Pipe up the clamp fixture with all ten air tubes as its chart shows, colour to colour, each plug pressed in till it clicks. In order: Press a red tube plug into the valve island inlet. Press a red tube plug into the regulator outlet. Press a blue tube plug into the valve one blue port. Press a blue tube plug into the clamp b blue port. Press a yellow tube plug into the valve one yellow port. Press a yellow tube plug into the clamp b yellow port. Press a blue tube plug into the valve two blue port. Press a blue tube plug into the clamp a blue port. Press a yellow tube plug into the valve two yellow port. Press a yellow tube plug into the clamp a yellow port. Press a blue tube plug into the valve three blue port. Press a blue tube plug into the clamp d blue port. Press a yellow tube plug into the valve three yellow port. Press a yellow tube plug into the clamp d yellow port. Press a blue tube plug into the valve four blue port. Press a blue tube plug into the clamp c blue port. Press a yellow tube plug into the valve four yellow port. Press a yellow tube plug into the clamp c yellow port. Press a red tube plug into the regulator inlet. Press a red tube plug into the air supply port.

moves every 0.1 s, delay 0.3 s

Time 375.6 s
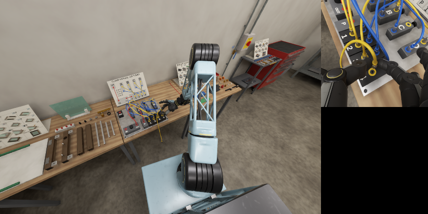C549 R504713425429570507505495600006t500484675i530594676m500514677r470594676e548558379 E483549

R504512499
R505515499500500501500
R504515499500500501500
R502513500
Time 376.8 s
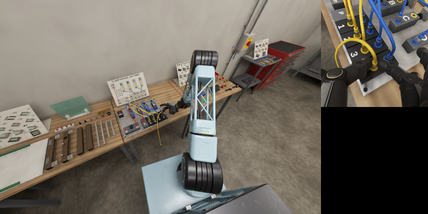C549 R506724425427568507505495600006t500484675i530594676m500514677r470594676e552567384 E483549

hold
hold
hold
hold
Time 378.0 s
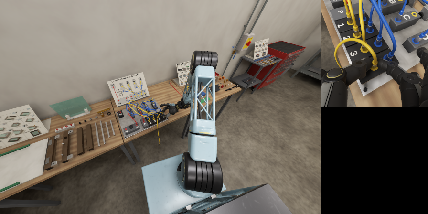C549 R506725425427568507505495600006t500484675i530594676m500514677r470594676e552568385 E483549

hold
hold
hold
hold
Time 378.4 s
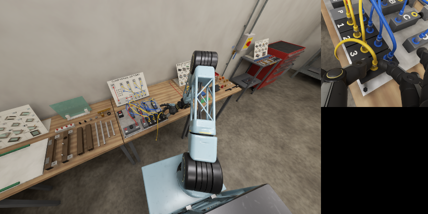C549 R506725425427568507505495600006t500484675i530594676m500514677r470594676e552568385 E483549

hold
hold
hold
hold
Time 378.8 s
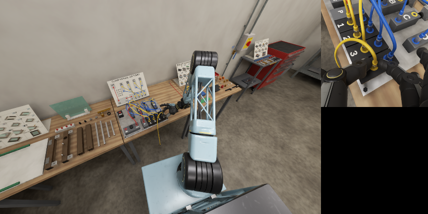C549 R506725425427568507505495600006t500484675i530594676m500514677r470594676e552568385 E483549

hold
hold
hold
hold
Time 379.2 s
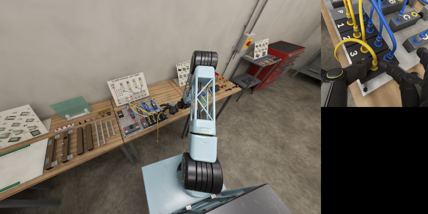C549 R506725425427568507505495600006t500484675i530594676m500514677r470594676e552568385 E483549

hold
hold
hold
hold
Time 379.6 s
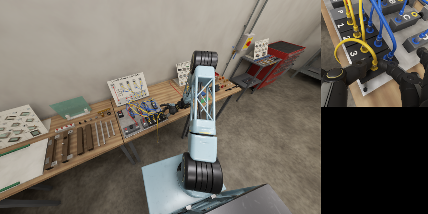C549 R506725425427568507505495600006t500484675i530594676m500514677r470594676e552568385 E483549

R500502500t500510496m500481491
R500500500t500501500m500499500
Rt500499500m500501500
hold
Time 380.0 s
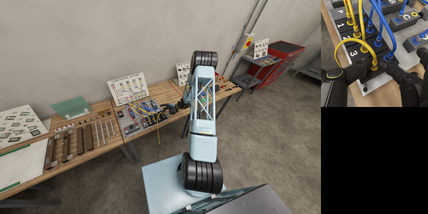C549 R506725425427568507505495600006t500484675i530594676m500514677r470594676e552568385 E483549

Rt500499499m500500499
Rt500499500i500502499m500501500r500502499
Rt500496500m500504500
Rt500496500m500505500
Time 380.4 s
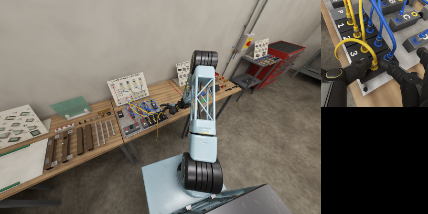C549 R506725425428569507505495600010t500482675i530594676m500516678r470594676e552568384 E483549

Rt500496500m500503500
Rt500498500i500513493m500502500r500514493
Ri500517491r500520489
Rt500499501i500521487r500519488
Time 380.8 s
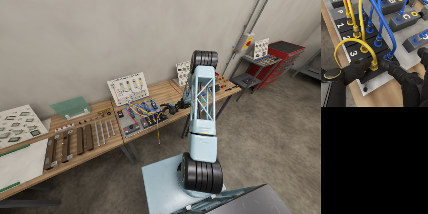C549 R506725425428569507505495600016t500479675i530596675m500519678r470596676e552568384 E483549

Ri500517489r500513491
Ri500511491r500509492
R502498500i500507495m500501500r500507494
R504495500r500505496
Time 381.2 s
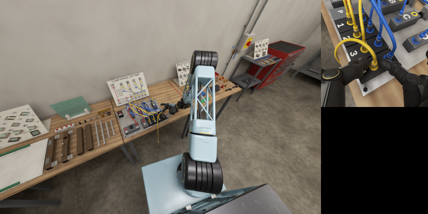C549 R506725425428569507505495600020t500477675i530612667m500521678r470614666e552568384 E483549

R511489499r500503497
R518483498i500501499
R528473496500497501500e506481487
R535464493499494501500r500501499
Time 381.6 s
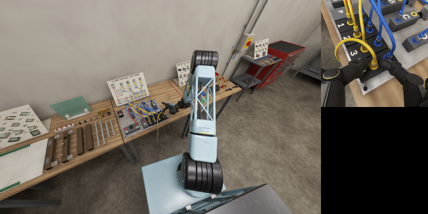C549 R507724425428569507505495600022t500477676i530624658m500521678r470623658e553567384 E483549

R540456488499488502500
R544451483498482503500t500499500m500501500
R543449478497475503500
R539448473496469503500e500486490
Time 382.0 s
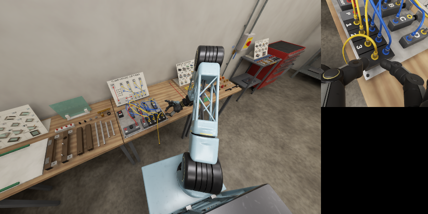C549 R518713423427568504501496600022t500477676i530625657m500522678r470624657e555559378 E483549

R529453471496465503500e493491495
R516462470495463503500e487496499
R498474469495462503500e479500503
R482483469495460502500
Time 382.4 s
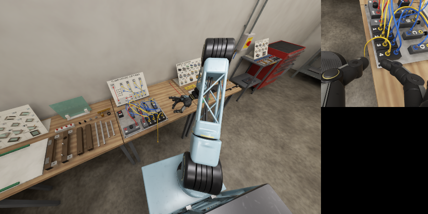C549 R535692413428565479469497595023t500476676i530625657m500522678r470625657e558549371 E483549

R471490469496459501500
R465494469496459501500
R462496467496460501500
R460496466496460501500
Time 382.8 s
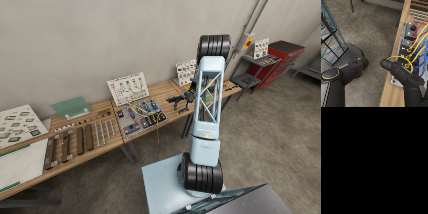C549 R536679399447561441425499566024t500476676i530625657m500523678r470625657e550547371 E483549

R460496466497459500500
R460497465497459499500e443495488
R462500466497460499500e442496485
R463504467498460499500
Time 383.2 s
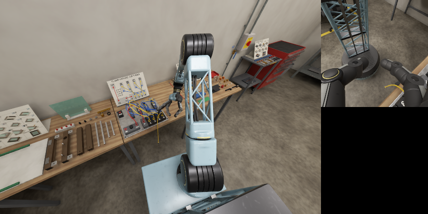C549 R523677385487557419401499516024t500476676i530625657m500523678r470625657e532546370 E483549

R467511471499460499500
R470519474500459500500
R473528479501460501500
R476534482502460502500
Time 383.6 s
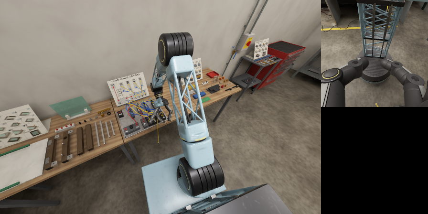C549 R509677372534555424409500459024t500476676i530625657m500523678r470625657e510544364 E483549

R478538484502460503500
R480539484501460503500
R481539484501460503500
R481539484501460504500
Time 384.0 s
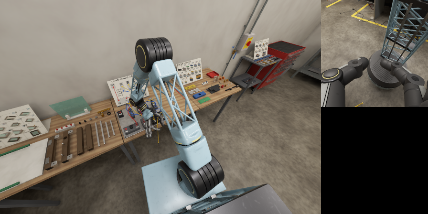C549 R498687364570555455446500416024t500476676i530625657m500523678r470625657e489547358 E483549

R482539484501461504500
R484540485500462504500
R487546489499465504500
R491552493499469504500
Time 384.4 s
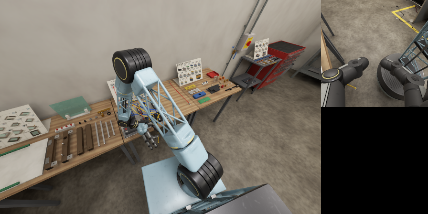C549 R490704359581558500501499400024t500476676i530625657m500523678r470625657e469554350 E483549

R496559500498475504500
R499564504498480504500
R501567508498484504500
R502567509498486504500e474563500
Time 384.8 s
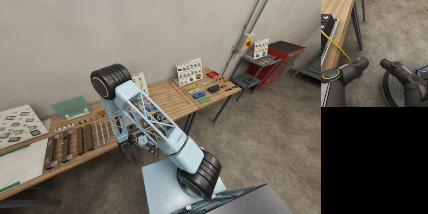C549 R484723356569561538549500413024t500476676i530625657m500523678r470625657e449566339 E483549

R503567510497487504500e480564502
R503567511497487504500e484564502
R504567511497487503500e488565502
R504567513498488503500e493566503
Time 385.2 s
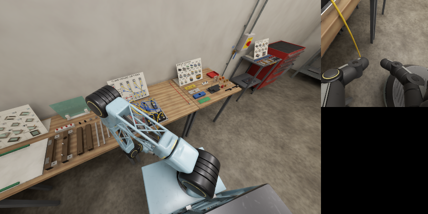C549 R484747358557565551567499426024t500476676i530625657m500523678r470625657e435591337 E483549

R504565517498488503500
R503559521498490502500
R503552523499491502500e508549510
R502542522499493502500
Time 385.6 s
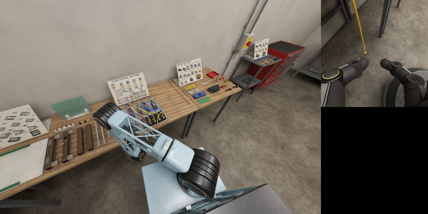C549 R485779364544569558580499440024t500476676i530625657m500523678r470625657e430620338 E483549

R503532520499495501500
R502522515500497501500
R501514509500498501500
R501506504
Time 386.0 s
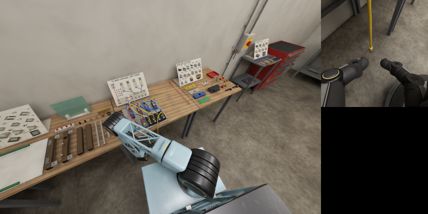C549 R486801373535570562587499451024t500476676i530625657m500523678r470625657e432641340 E483549

hold
hold
R500500500
R500500501
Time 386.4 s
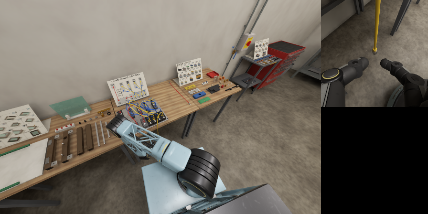C549 R486808377533571563589500454024t500476676i530625657m500523678r470625657e434647341 E483549

R502502503500497500500
R505504506500495499500
R509507510500492499500
R510510514500490499500
R510511515500492499500
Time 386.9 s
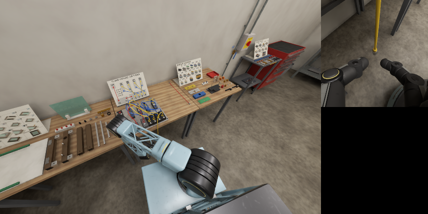C549 R486808378532571563589500455024t500476676i530625657m500523678r470625657e434648342 E483549

R508511512500495500500
R505509511500498500500
R504509509
R502507506
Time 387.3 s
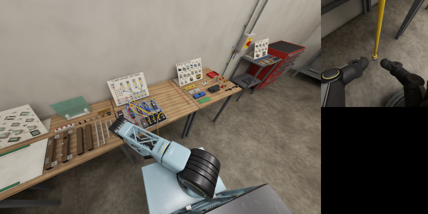C549 R490812383526570566594498466024t500476676i530625657m500523678r470625657e436654342 E483549

R502504504
R501502502
hold
hold
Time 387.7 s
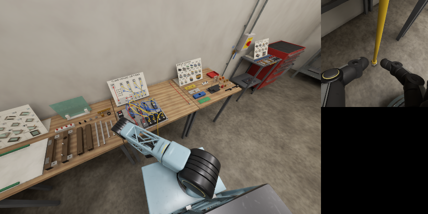C549 R492816387525570567594498467024t500476676i530625657m500523678r470625657e438658343 E483549

hold
Rt500504500m500497500
Rt500505500m500496500
Rt500505500m500496500
Rt500505500m500496500
Rt500505500m500496500
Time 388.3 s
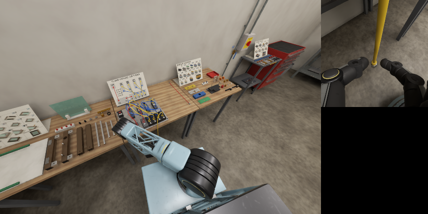C549 R492816387525570567594498467023t500476676i530625657m500522678r470625657e438658344 E483549

Rt500505500m500496500
Rt500505500m500496500
Rt500504498i500499501m500493497r500499501
Rt500513494i500493506m500479491r500496504
